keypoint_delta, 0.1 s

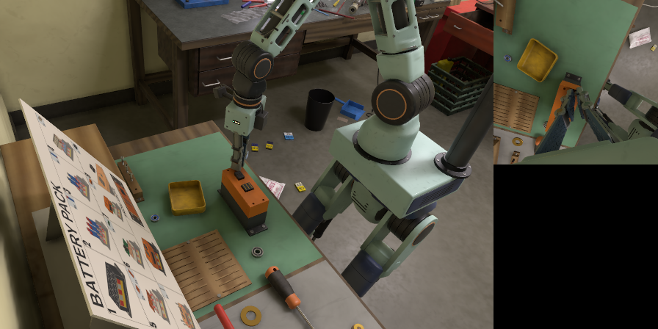R 51 681 763, -1 100 0, 42 1 91, 8. Base. Camera 795, 7 67 74, 99 -11 0

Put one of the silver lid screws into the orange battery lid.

R500501500497500515505500488 B500500500
